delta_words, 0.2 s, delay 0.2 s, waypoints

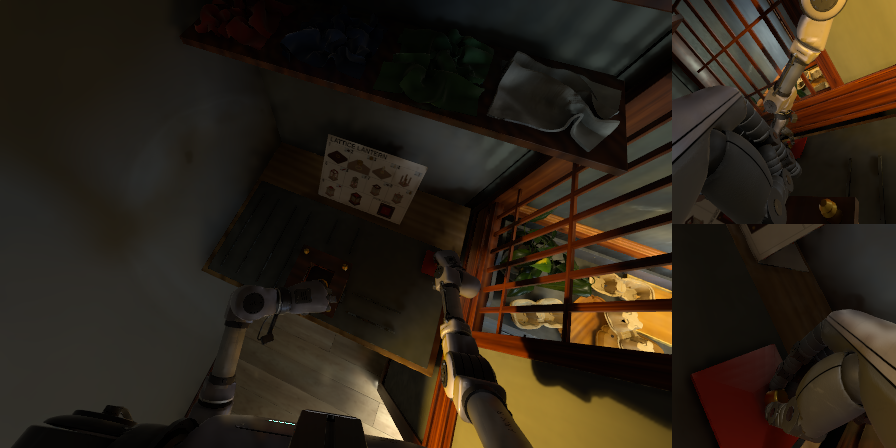R 430 973 199, 20 98 3, -12 0 99, 9, tips 15 33 124, 21 58 125, 5 56 125, -11 40 64, -27 38 58. L -26 696 23, 35 94 -1, -93 34 -14, 0, tips 21 -44 80, 20 -47 125, 5 -44 74, -11 -40 66, -27 -37 60. Base. Camera 1023, 0 93 36, 100 0 0

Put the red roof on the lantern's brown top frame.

R right 1 down 1 ccw 1 close 9t504531486i499484494m500486493r500500497l500500498 L right 0 tipaway 0 open 1t500500500i500499501m500500500r500500500l500500500 B500500500
